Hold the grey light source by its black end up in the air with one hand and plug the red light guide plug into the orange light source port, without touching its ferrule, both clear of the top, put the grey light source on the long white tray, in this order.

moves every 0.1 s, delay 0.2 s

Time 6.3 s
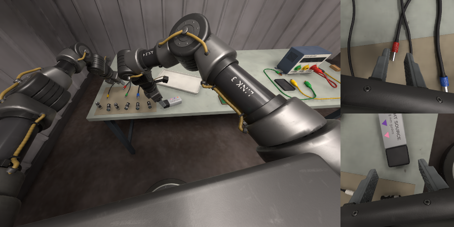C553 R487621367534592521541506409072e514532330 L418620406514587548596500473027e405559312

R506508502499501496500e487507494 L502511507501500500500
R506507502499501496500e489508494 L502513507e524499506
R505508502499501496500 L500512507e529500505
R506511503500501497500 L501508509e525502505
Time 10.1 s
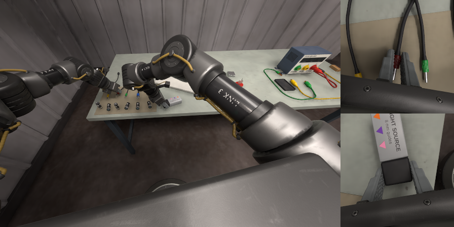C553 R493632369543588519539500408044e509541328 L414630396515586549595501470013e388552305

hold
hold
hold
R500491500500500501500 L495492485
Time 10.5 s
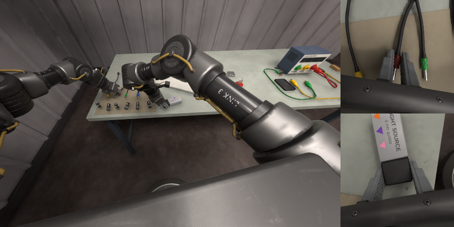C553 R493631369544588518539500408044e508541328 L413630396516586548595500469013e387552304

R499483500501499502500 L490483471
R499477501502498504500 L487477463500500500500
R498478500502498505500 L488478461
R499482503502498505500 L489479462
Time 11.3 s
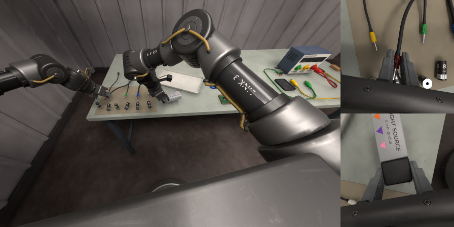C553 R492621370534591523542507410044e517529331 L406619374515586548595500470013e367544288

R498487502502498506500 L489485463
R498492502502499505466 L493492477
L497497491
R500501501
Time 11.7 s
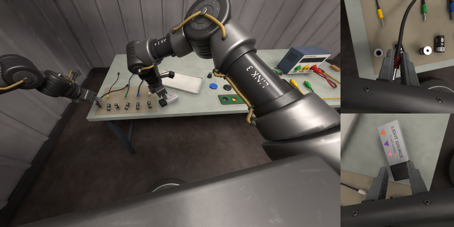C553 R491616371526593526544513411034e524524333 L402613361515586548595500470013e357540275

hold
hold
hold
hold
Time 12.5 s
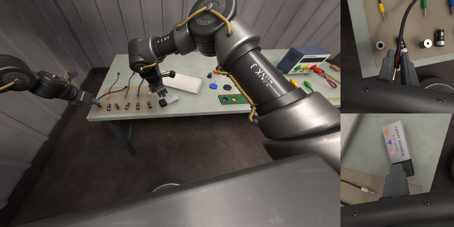C553 R491615372523593528544515412000e525523333 L401611357515586548595500469013e356540273

R488510494499497495540
R488509495499497495540
R489508495498497495540
R493505497499498497530
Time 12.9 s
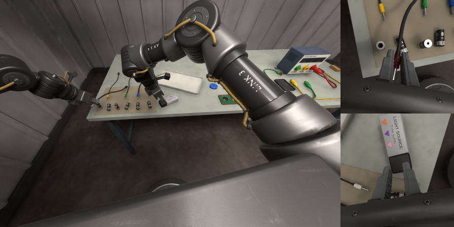C553 R486619370528592526548510413028e517527330 L401612357515586548595500469013e356540273

hold
hold
hold
hold
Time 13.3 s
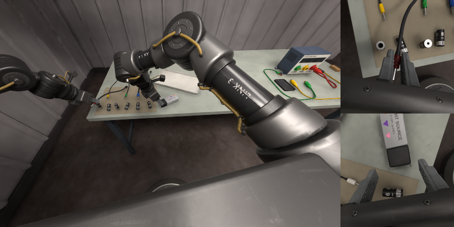C553 R483621369531591526551507414072e511531327 L401612357515586548595500469013e356540273

hold
R507511502498502494500
R513522504497503490500
R512524504498502492500
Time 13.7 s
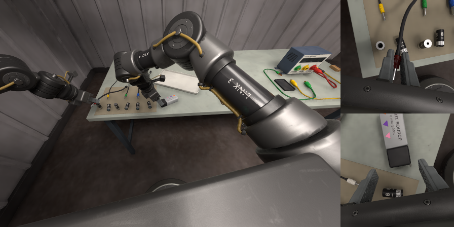C553 R483621369531591526551507414072e511531327 L401611357515586548595500469013e356540273

R509517505
R507512503
R505509502
R503506501
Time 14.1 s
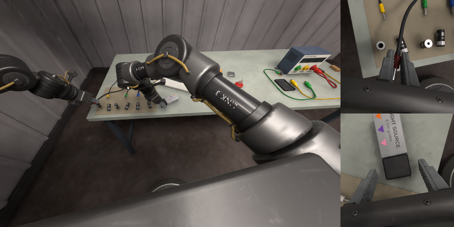C553 R488630370541588522549499413072e506540325 L401612356515586548595500469013e356540273

hold
hold
R500499500500500500460
R500499500500500500460
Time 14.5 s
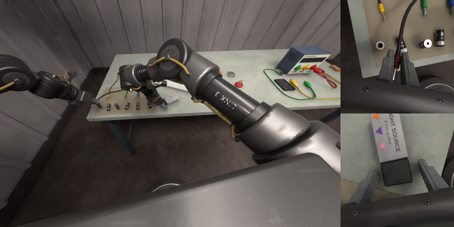C553 R489632371541588522549500413072e506542326 L401612357515586548595500469013e356540273

R500500500500500500460
hold
R500500500500500500460
R500499499500500500460
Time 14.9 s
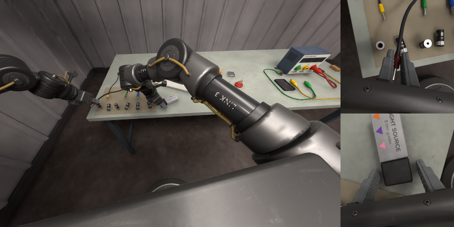C553 R489632371541588522549499413058e506542326 L401611357515586548595500469013e356540273

R500499499500500500490
R500499500500500500490
R500499500500500500490
hold
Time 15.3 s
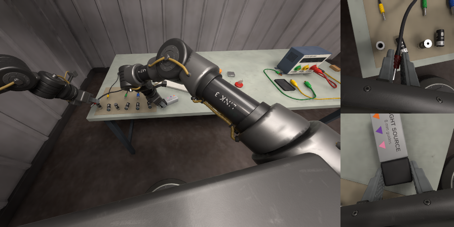C553 R489632371541588522549499413044e506542326 L401611357515586548595500469013e356540273

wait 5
R501499500
hold
hold
hold
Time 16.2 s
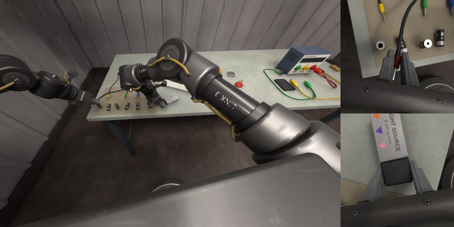C553 R489632371541588522549499413044e506542326 L401611357515586548595500469013e356540273

R500497500 L500498499
R500492500e499492499 L500492499e500493500
R500484499e499485499 L500484500e500485500
R500477499e500479500 L501477500e500479500
R501472499e501474500 L501473499e500476500
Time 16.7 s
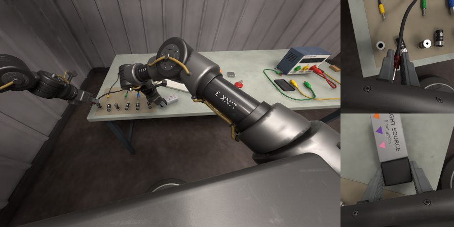C553 R489632371541589522549499413044e506543326 L401611356515586548595500469013e356540273

R501472500e500473500 L500473500e500475500
R500475500e499476499 L500475500e500476500
R500477500e499478499 L500477500e500477500
R500478500e499479500 L500479500e500478500
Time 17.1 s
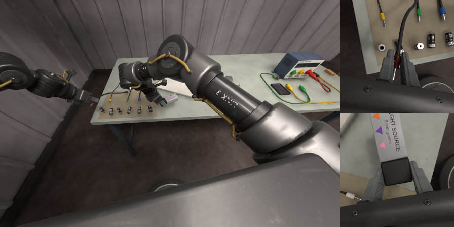C553 R489630371541589522549499413044e506542326 L400610357515586548595500470013e356540273

R501478499e500478500 L501479499e500478500
R501478499e500478500 L501478499e500479500
R500478500e499479500 L500478500e500479500
R500483500e498483499 L500483500e499482500
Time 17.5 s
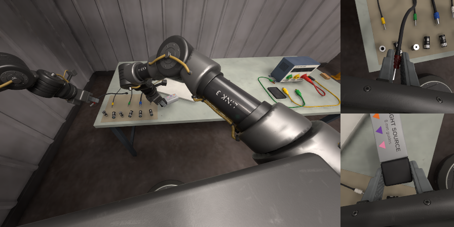C553 R489630371541589522549499413044e506542326 L401610356515586548595500469013e356540273

R500491499 L500491500e500489501
hold
R500499500
hold
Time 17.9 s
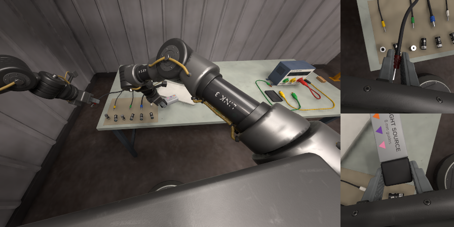C553 R489633371541589522549499413044e506542326 L401612357515586548595500469013e356540274

hold
hold
hold
hold
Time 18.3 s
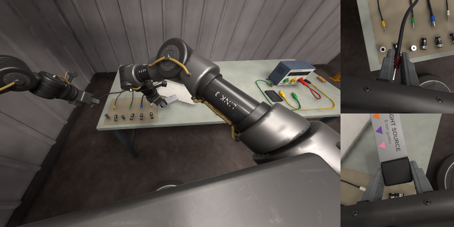C553 R489632371541589522549499413044e506542326 L401612357515586548595500469013e356540273

hold
hold
hold
hold
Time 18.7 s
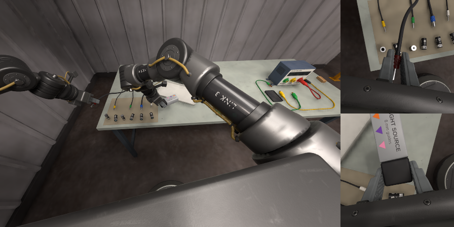C553 R489632371541589522549499413044e506542326 L401612357515586548595500469013e356540273

hold
R499497498502495498500 L504498498499492499500
R498495496504490497500 L507496497498485499500
R497494494504487497500 L509494497498481499500
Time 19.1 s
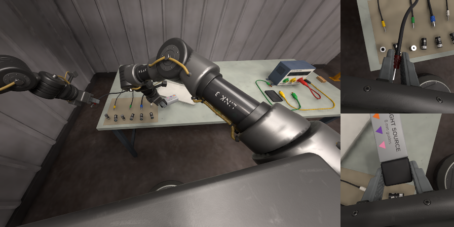C553 R489632371541588523549499413044e506542326 L401612356515586548596500471013e356540273

R498494494504487498500 L510494496498481499500
R498494495504487497500 L510494496498481499500
R497495495503487497500 L509495497497481498500
R496494495503487497500 L508495497497481498500
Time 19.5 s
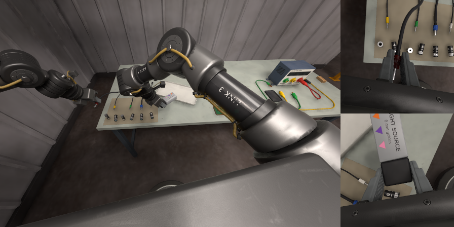C553 R488630369539585534563502422044e507537326 L404610355505588548600497494013e360538278

R497494494504487497500 L509495496497481499500
R497494494504487497500 L510495496498481499500e521484518
R497494494504487497500e502494500 L510495496498480499500e524475516
R497494495504487497500e505498503 L509495495497481499500e527471515
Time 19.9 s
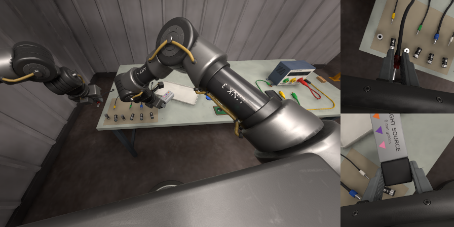C553 R487628367535582545577503436044e507532325 L407608354495589544598495521013e366534285

R497494495504487497500 L509495495497481499500e528470514
R496495494504487497500 L510495496497481498500e528474513
R496494494504487497500 L510495495498481498500e528477512
R496494494504487497500 L509495494498480499500e528480511
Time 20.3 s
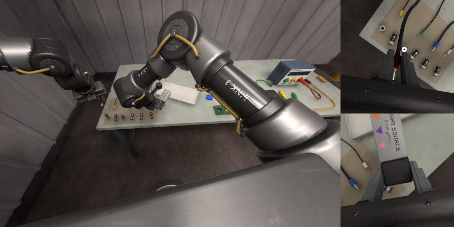C553 R485626365528578556588502452044e508530325 L411606352485591538588495547013e376523291

R496494494504487497500 L509495495497481499500e526485511
R496494494504487497500 L510495495497481498500e527485509
R496494494503487497500 L510495495497481498500e525486508
R496495494503487497500e503498501 L510495495498481499500e525489508
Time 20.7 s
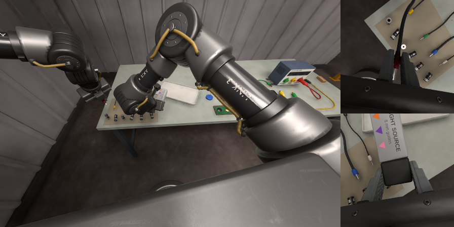C553 R483624363520573565595501470044e507527324 L415604350477593530571495570013e388515296

R496494494504487497500e506502505 L510495495498481499500e525488507
R496495494504487497500 L511496495497481499500e523491506
R496494494504487498500 L511496495497481498500e520496507
R495494493504487498500 L511497495498480498500e521494505
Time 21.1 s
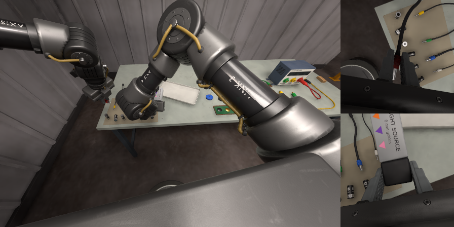C553 R481622360510570571599498488044e508525324 L419602348472594520549496587013e398509299

R495494493504487497500 L510498494498480499500e521494505
R495494493504487497500 L510499494497481499500e517499506
R496494493504487497500 L511500495497481499500e514503506
R496495494504487497500 L511501495497481499500e516499504
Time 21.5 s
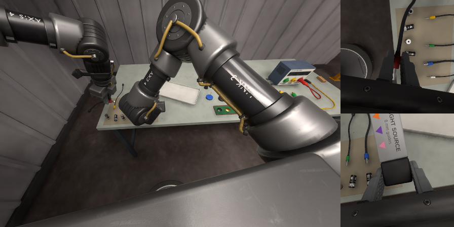C553 R479619358498566575600494507044e508523323 L424601346471595508522498597013e407507301

R495495493504487497500 L511501495497481498500e516499504
R495494493504487498500 L511501495498481498500
R496494492504487498500 L512503494498481499500
R496494493504487497500e506501506 L512504495498481499500e512503504
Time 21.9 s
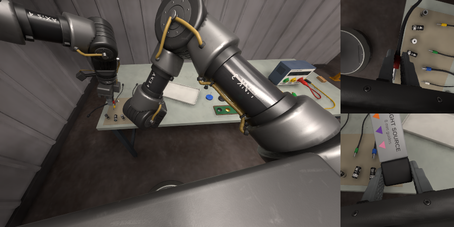C553 R477617354485561577595488528044e508521322 L429602344473596495491503600013e413507303

R495495493504487497500e511506510 L512506495497481498500e512502504
R496495493504487498500 L512506496497481498500
R496495493504487498500 L512507495497481498500
R495494492504487497500 L512507495498481499500
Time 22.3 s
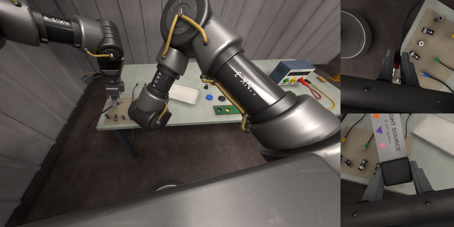C553 R475615352474559577589483543044e511521324 L433603342477596486468506594013e417509306

R494494492504487497500 L512506496498482499500
R495494492504486498500 L520503504498484499500e517506506
R496495493504487498500 L526498513498487499500e529503506
R499497496 L520497512e523502504
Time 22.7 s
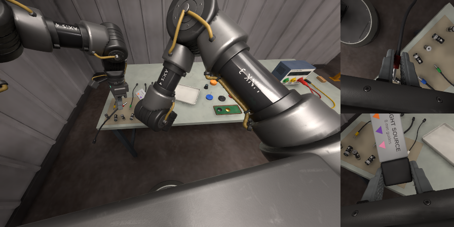C553 R473613348460555573577476560044e514520326 L439606341485596477441510580013e418514308

R500499498501497500500 L509499505500498500500e508501501
R499499499
hold
hold
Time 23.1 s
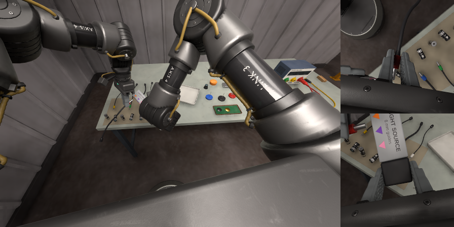C553 R472612347454554570570474566044e516520327 L445606344488596474434512575013e425515309

L501499500500500500500
hold
R501500500
L499500499
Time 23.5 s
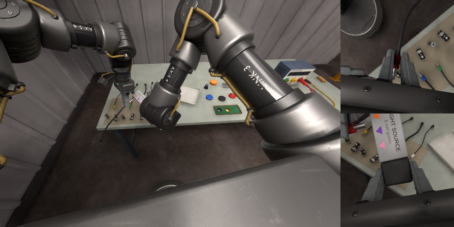C553 R472612347454554570570474566044e518520328 L445606344488596474434512575013e426515310

R500500500
hold
hold
hold
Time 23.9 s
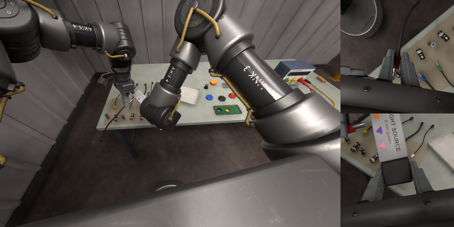C553 R473612347454554570570474566044e518520328 L445606344488596474434512575013e426515310

hold
L500501502
L501501504
L503500505
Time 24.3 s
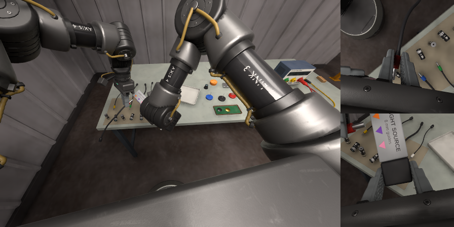C553 R473612347454554570570474566044e518520328 L445606344488596474434512575013e426515310

L504499504
L504498503
L503498502
L503498502
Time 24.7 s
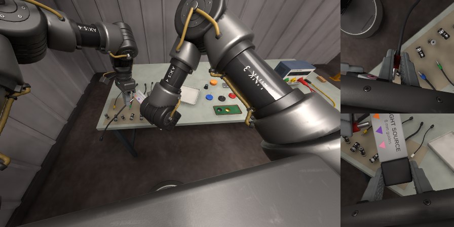C553 R472612347454554570570474566044e518520328 L446606346488596474434512574013e428516310

L503499502
L503499503
L503499503
hold
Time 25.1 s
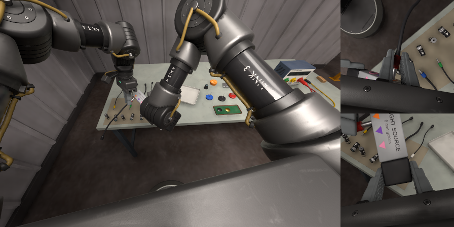C553 R473612347454554570570474566044e518520328 L447606347488596474434512575013e430516311

hold
hold
hold
hold
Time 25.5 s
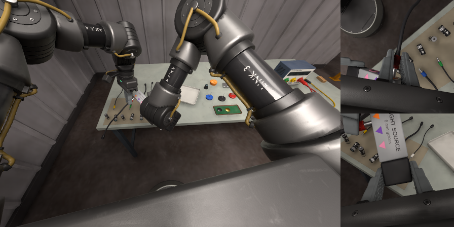C553 R473612347454554570570474566044e518520328 L448605348488596474434512575013e432516311

hold
L502499501
L504498503
R500500499500499500500e507502505 L505498504
R499500498500497499500 L506498504
R498501496500495499500e503492498 L506498504
